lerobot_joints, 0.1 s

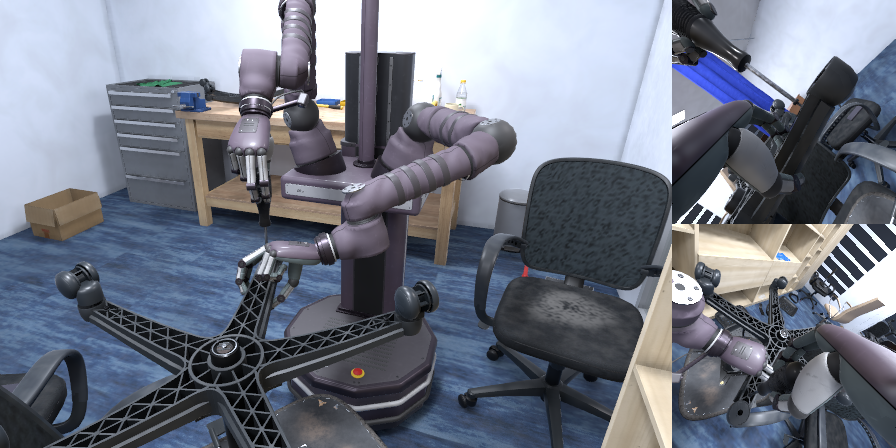R joints -54 36 -36 96 -3 25 9, 647 -12 1070, -1 1 -100, 96 28 -1, 27, tips 11 19 139, 24 59 140, 7 63 140, -9 37 57, -23 36 52. L joints 38 72 60 89 -4 13 -100, 723 2 884, 46 -44 -77, -19 80 -57, 44, tips 16 -9 140, 24 -66 141, 7 -70 141, -9 -36 58, -23 -36 52. Torso joints 541. Camera 1364 404 1370, -86 -32 -41, -34 94 0
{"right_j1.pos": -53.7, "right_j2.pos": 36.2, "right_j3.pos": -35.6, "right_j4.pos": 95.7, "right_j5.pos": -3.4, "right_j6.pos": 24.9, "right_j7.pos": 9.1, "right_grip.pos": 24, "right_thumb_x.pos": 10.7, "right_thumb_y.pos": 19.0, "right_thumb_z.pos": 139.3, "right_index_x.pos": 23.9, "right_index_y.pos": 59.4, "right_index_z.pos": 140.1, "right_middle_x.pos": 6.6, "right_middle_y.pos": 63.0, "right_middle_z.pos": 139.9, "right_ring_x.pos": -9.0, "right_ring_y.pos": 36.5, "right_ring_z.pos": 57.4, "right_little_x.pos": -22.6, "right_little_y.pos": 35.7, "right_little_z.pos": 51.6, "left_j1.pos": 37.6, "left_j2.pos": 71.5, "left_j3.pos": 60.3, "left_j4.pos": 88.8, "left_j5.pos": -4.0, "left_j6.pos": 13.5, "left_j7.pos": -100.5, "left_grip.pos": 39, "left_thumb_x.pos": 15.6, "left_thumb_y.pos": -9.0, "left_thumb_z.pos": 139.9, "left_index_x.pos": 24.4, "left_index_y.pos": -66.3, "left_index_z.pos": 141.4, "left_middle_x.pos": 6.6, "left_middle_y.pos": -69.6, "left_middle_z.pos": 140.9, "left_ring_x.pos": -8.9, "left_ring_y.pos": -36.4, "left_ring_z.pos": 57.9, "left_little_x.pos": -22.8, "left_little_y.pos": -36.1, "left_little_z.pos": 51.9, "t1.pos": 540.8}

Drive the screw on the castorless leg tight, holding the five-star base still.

{"right_j1.pos": -70.1, "right_j2.pos": 52.9, "right_j3.pos": -57.5, "right_j4.pos": 92.8, "right_j5.pos": -0.4, "right_j6.pos": 32.6, "right_j7.pos": 42.8, "right_grip.pos": 10, "right_thumb_x.pos": 23.7, "right_thumb_y.pos": 46.0, "right_thumb_z.pos": 132.3, "right_index_x.pos": 21.8, "right_index_y.pos": 48.4, "right_index_z.pos": 136.1, "right_middle_x.pos": 5.8, "right_middle_y.pos": 48.7, "right_middle_z.pos": 134.6, "right_ring_x.pos": -8.9, "right_ring_y.pos": 36.5, "right_ring_z.pos": 57.5, "right_little_x.pos": -22.6, "right_little_y.pos": 35.7, "right_little_z.pos": 51.5, "left_j1.pos": 37.5, "left_j2.pos": 71.4, "left_j3.pos": 60.2, "left_j4.pos": 88.8, "left_j5.pos": -4.0, "left_j6.pos": 13.4, "left_j7.pos": -100.4, "left_grip.pos": 26, "left_thumb_x.pos": 16.3, "left_thumb_y.pos": -41.0, "left_thumb_z.pos": 132.9, "left_index_x.pos": 22.4, "left_index_y.pos": -51.3, "left_index_z.pos": 136.7, "left_middle_x.pos": 5.7, "left_middle_y.pos": -53.0, "left_middle_z.pos": 135.0, "left_ring_x.pos": -8.9, "left_ring_y.pos": -36.5, "left_ring_z.pos": 57.9, "left_little_x.pos": -22.8, "left_little_y.pos": -36.1, "left_little_z.pos": 51.9, "t1.pos": 540.4}
